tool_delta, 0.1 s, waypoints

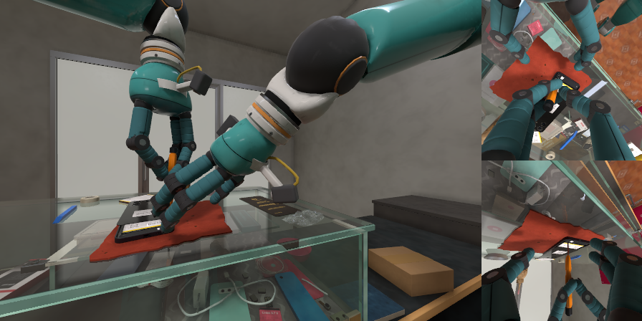R -67 66 240, -64 69 34, -47 0 -88, 85, tips 0 -51 145, 12 51 147, -12 51 147. L -115 14 242, 0 100 1, -48 1 -87, 0, tips 0 4 144, 12 -7 147, -12 -4 145. Base. Head -22 0. Camera 112, 0 0 100, 100 0 0

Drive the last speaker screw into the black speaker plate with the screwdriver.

R500500500500500500499t500499500i500500500m500500500 L500500501500500504500t500499500i500502498m500499501 B500500500 E500497
